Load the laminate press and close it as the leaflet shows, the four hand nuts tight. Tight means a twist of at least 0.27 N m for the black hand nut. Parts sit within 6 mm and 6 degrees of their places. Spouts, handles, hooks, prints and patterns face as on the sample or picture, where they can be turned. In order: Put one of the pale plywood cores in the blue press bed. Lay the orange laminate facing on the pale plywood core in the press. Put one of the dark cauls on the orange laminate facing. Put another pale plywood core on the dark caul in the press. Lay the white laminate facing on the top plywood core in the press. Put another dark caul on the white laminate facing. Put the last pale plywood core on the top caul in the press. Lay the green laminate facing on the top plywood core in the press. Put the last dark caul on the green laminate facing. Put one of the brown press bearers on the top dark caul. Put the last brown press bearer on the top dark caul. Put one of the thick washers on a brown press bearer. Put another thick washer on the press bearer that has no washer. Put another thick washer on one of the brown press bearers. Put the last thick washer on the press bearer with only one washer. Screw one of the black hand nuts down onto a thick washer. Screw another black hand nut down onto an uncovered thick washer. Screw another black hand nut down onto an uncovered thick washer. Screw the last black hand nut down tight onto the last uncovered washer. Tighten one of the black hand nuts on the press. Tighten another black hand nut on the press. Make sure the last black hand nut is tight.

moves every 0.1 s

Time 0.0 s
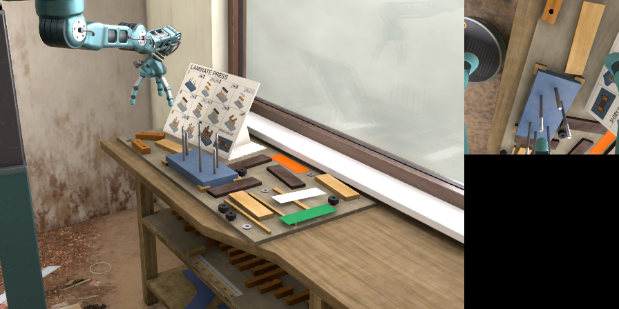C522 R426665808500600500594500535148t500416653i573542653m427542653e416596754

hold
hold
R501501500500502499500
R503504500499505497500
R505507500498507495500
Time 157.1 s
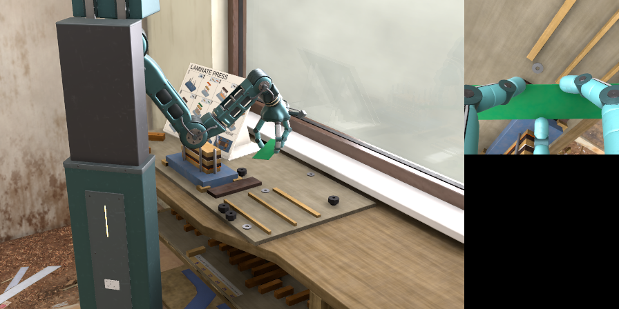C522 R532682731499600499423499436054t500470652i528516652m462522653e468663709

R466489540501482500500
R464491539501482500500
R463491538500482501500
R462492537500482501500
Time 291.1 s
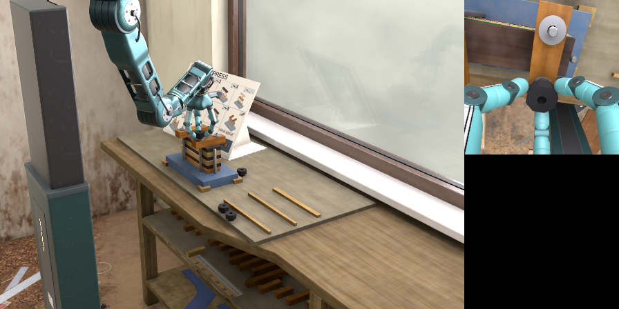C522 R471681758500600500528500404036t500473653i523513653m477513653e442637684

R500500500500454500500
R501500500500454500500t500499500
R501500500500454500500
R501500501500455500500t500503500i497498500m503498500
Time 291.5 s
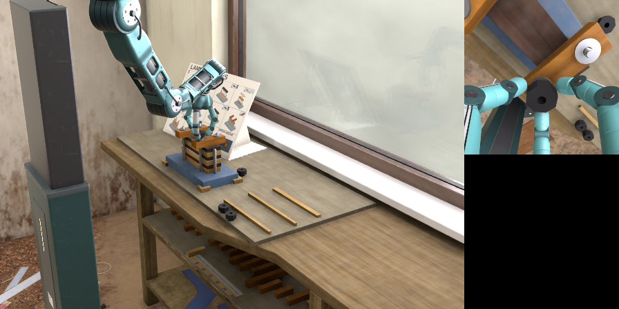C522 R471681757500600500581500442039t500472653i524514653m476514653e449632691

R500500501500455500500t500505500i495497500m505497500
R500499501500457500500t500505500
R500499500500473500500t500505500i495497500m500500499
R500500500500490500500t500503499i495497498m505497498
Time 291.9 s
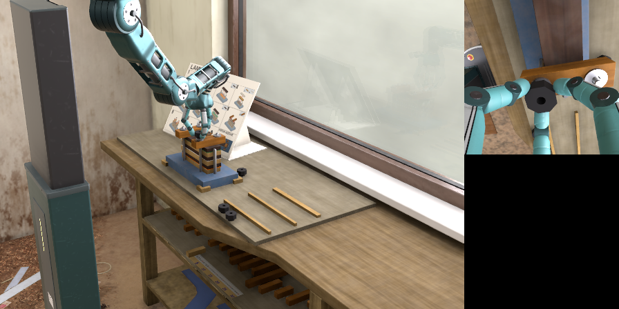C522 R471681758500600500599500487033t500476653i521512654m478513653e453625699

Rt500508496i489493494m511493494
Rt500511494i484491491m516491492
R500499500500504500500t500509496i487493494m513493495
R500499500500523500500t500510496i486492493m513492494
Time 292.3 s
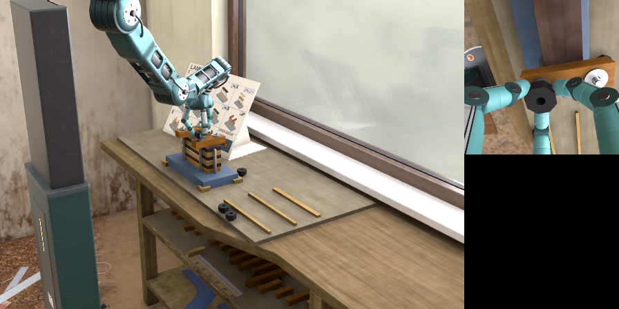C522 R471681758500600500598500482030t500476652i520511653m480512652e453625699

R500499500500544500500
R499499500500555500500t500509496i488493494m511493495
R499499500500556500500t500510496m512493495
R499499500501556500500t500511496i486492493m514492494
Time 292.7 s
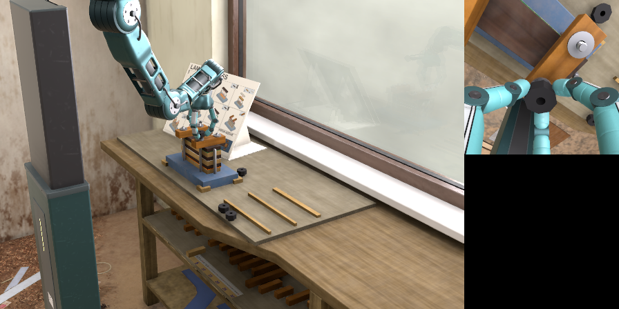C522 R471681757500600499557499418030t500476652i520511653m480512652e448633689

R499499500501557500500t500512495i484491492m515491493
R499499500500557500500t500513495i483490491m516490492
R499499501500553500500t500510496i487493494m512493494
R500499501501535499500t500503499i496497498m504498498
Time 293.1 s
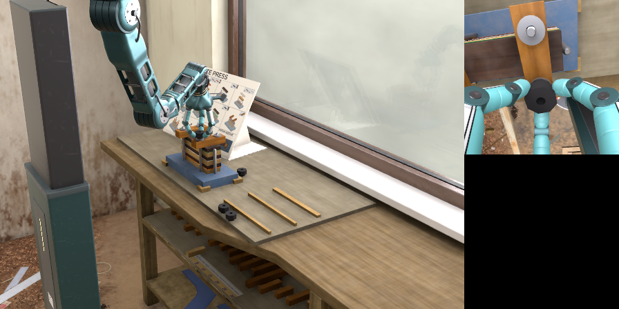C522 R471681757499600500483500402030t500477652i520512653m480512652e440638683

R500499501501511499500t500499500i501500500m499500500
R500499501500485499500t500498500i501501500m499501500
R500499501499465500500t500498500i501501500m499501500
R501500500499455500500t500498500i501501500m498501500
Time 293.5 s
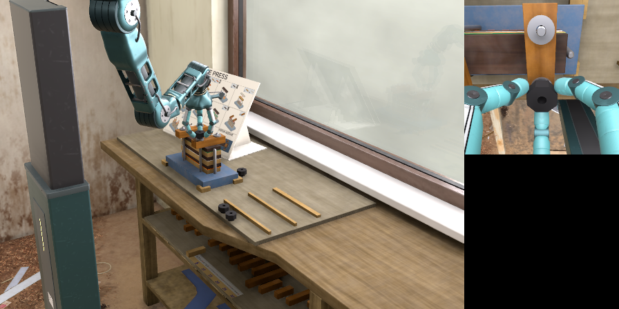C522 R471681758500600500511500401035t500474652i522513653m478513652e441638683

R501501500500454500500t500497500i502501500m498501500
R500501500500454500500t500498500
R500500500500454500500t500499500m499501500
R501499500500454500500i501501500
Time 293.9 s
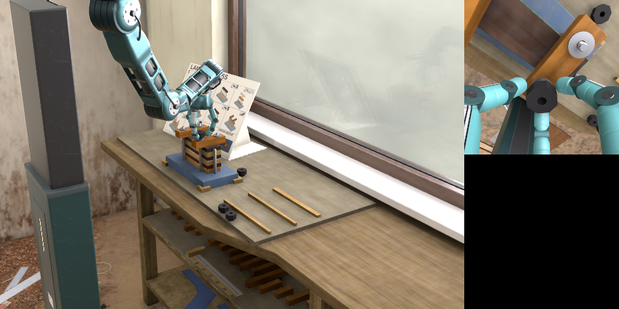C522 R471681758501600500570500429039t500472652i524514653m476514653e447634689

R501500500500455500500t500503500i496498499m503498500
R500500500500455501500t500505500i494497499m505497500
R500500500499458501500t500505500
R500499501500474500500t500505500i496497500m501500500
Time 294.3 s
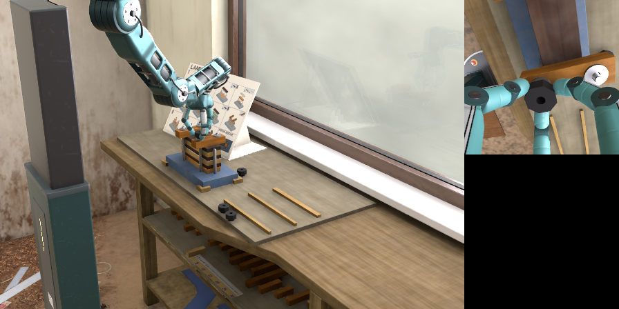C522 R471681758500600500599500483033t500475653i521512653m479512653e453626698

R500500500500495500500t500503499i496498498m504498498
R500500500500522500500t500508496i490494495m511494494
R500500500500544500500t500512494i484491491m517490491
R500499500500555500500t500513494i484491492m517490492
